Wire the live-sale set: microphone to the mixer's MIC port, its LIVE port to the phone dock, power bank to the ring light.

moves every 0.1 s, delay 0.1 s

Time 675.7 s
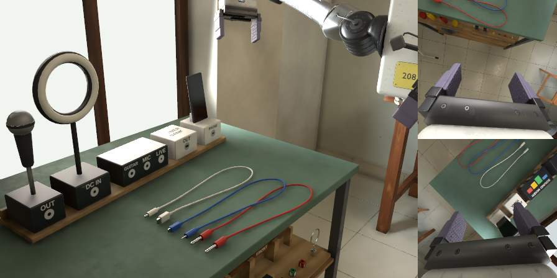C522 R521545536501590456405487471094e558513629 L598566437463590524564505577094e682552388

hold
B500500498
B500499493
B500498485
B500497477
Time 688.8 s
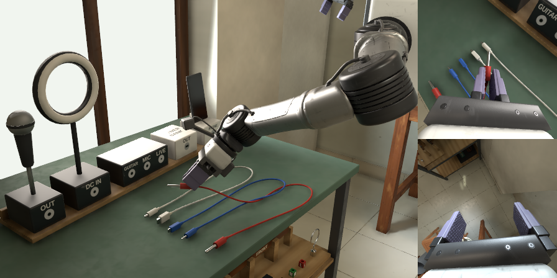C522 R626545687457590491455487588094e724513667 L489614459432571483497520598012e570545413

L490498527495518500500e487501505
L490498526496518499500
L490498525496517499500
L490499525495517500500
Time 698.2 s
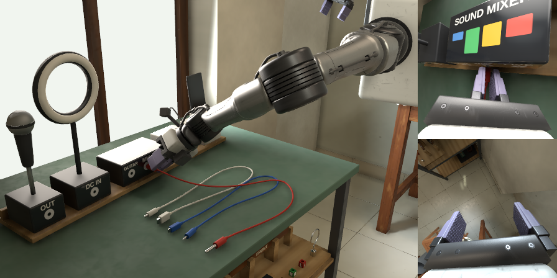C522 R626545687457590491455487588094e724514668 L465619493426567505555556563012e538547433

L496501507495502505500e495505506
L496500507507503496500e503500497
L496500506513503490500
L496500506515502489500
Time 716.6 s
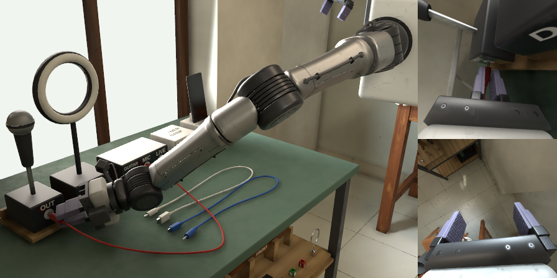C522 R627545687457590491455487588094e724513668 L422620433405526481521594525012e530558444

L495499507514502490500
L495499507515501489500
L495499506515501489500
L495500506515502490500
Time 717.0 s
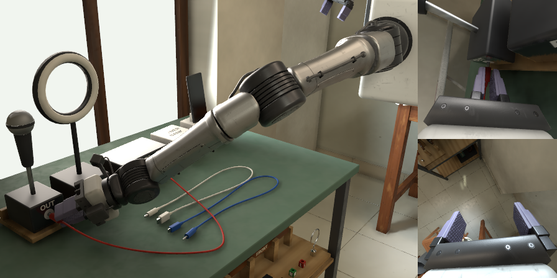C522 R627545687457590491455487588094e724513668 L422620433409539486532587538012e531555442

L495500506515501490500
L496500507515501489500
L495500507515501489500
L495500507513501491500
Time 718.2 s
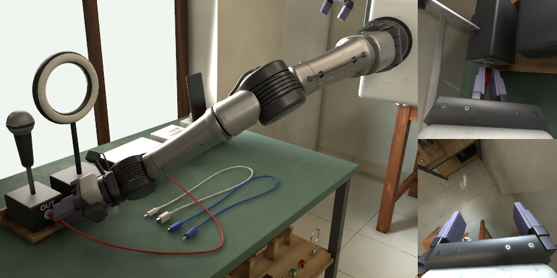C522 R627545687457590491455487588094e724513667 L422620434411543488535583543012e531555442

hold
hold
L496500507495501504500
L495501508490502508500
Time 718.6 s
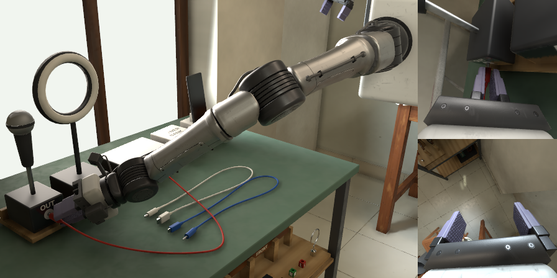C522 R627545687457590491455487588094e724513668 L422620434409539486532587538012e531555442

L495501508488502510500
L496501508490502508500
L496500507499502501500
L495500507508502493500
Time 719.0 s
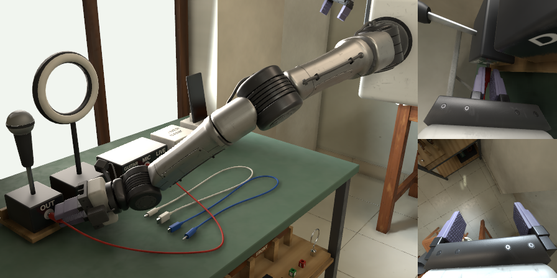C522 R626545687457590491455487588094e724513668 L422620434405525481520595524012e530559444

L495499507513502490500
L496499506515501489500
L496499506515501489500
L496500506515501490500
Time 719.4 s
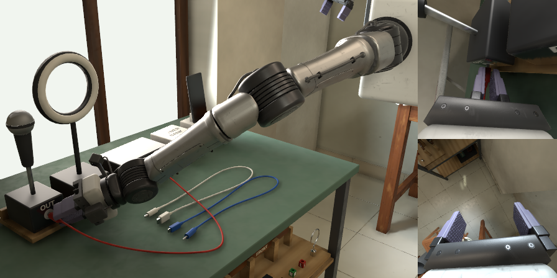C522 R626545687457590491455487588094e724513668 L421620434408537486530588535012e531556442

L496500506515501490500
L496500506515501490500
L496500506515501489500
L496499506513501491500
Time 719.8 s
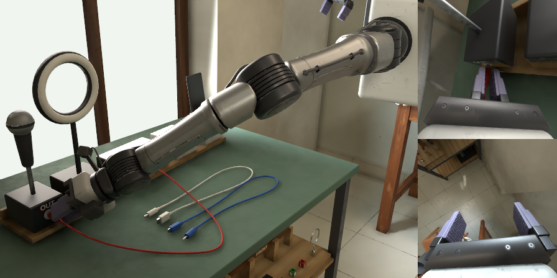C522 R626545687457590491455487588094e724513668 L421620434416555497545571555013e529552444

L496500507503501499500
L497501507492501507500
L497501507487501510500
L497501507487502510500
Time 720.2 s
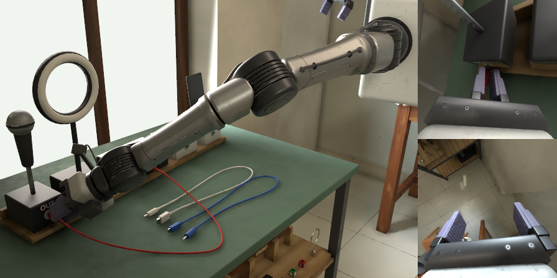C522 R627545687457590491455487588094e724513668 L421620434418557499546567558012e529552445

L497501507487502510500
L497501507487501510500
L497501507486501510500
L497501506486502511500
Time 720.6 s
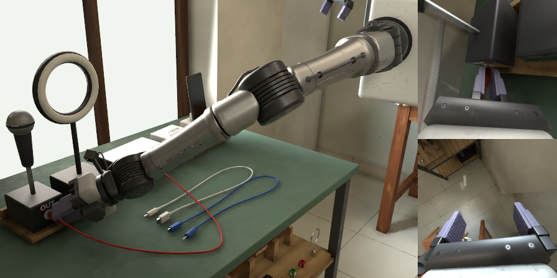C522 R626545687457590491455487588094e724513668 L421620434410542488534584542012e531556442

L497501506486502511500
L497501506489501509500
L497500506498501501500
L497500506508502493500
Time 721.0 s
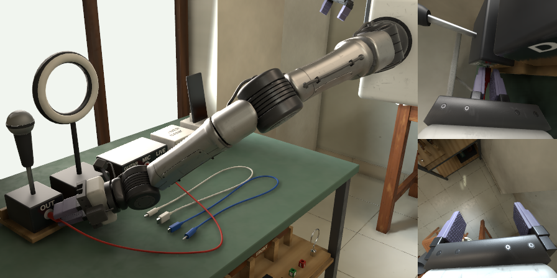C522 R626545687457590491455487588094e724513668 L421620435405525481520595524012e530560444

L497500505513502490500
L497500505515502489500
L497500506515501489500
L497500506515501489500
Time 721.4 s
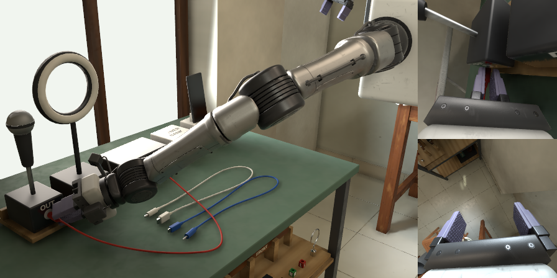C522 R626545687457590491455487588094e724513668 L421620435409539487532587538012e531557442

L497500506514501489500
L497500506514501490500
L497500506515501490500
L497500505513501491500
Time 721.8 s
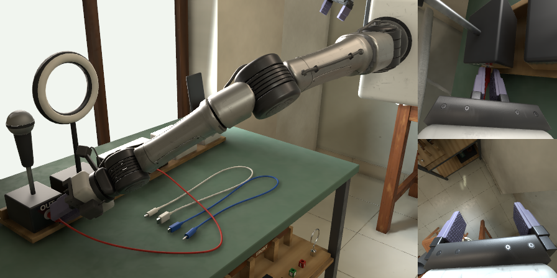C522 R626545687457590491455487588094e724513668 L420620435417555497545571554012e529552444

L497500506503501498500
L498501506492501507500
L498501506487501511500
L498501506486501511500
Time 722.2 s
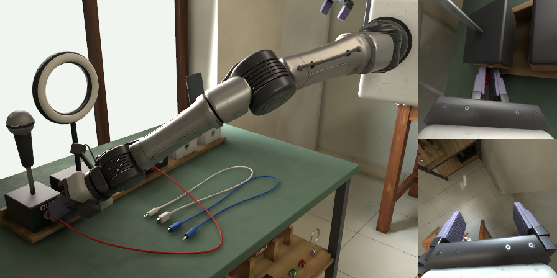C522 R626545687457590491455487588094e724513668 L420620435418557499546568557012e528552445

L498501506486501511500
L498501506487501510500
L498500506492502506500
hold
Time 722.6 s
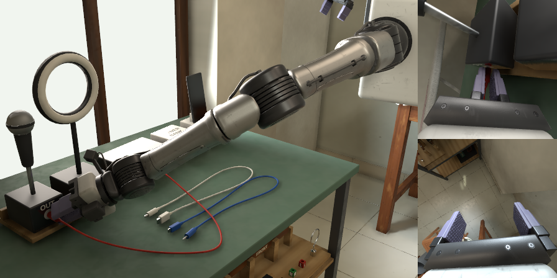C522 R626545687457590491455487588094e724513668 L420620435410541488533585541012e532558442

hold
hold
L497500507502505502500
L496500508503508503500
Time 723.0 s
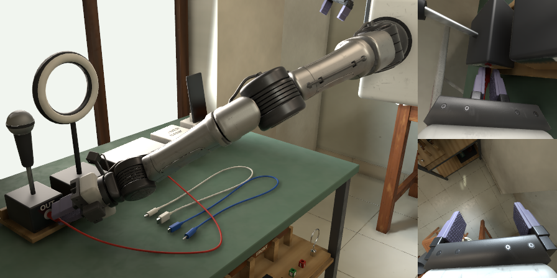C522 R626545687457590491455487588094e724513668 L420620435409539488532587539012e532558442

L496499510503509503500
L497500508502508503500
L497500507497506506500
L497501507492503508500
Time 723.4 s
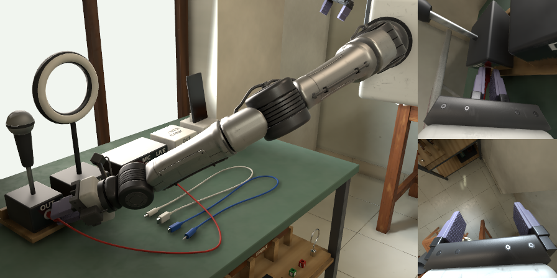C522 R626545687457590491455487588094e724513668 L420620435406535498531587537012e534563440

L497501508490501508500
L497500508492501506500
L496500508501502500500
L496500507509502493500
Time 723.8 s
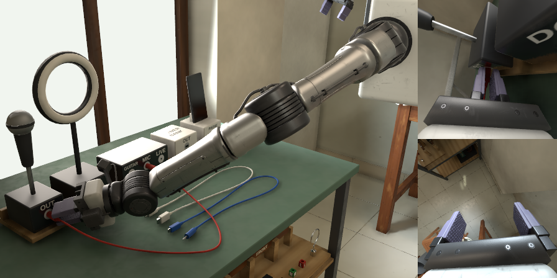C522 R626545687457590491455487588094e724513668 L420620435403525494522594526012e534565441

L496499507513502490500
L496499508514502490500
L496500509512501493500
L495500508509500494500e503512501
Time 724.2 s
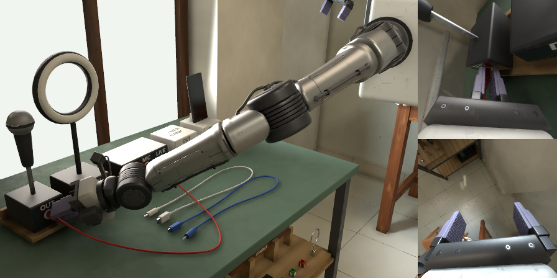C522 R627545687457590491455487588094e724513668 L420619435408538501535584541012e535564440

L495500508508500494500e505518501
L496500507509501494500
L496500507511501493500
L495500507513501491500
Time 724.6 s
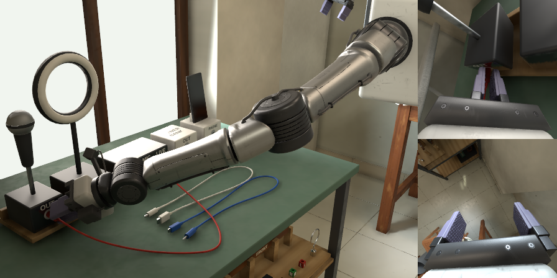C522 R627545687457590491455487588094e724513667 L420619435411546506542575551012e537569440

L495500507514501490500
L495500507510501494500
L496500507499501502500
L496501508490501509500
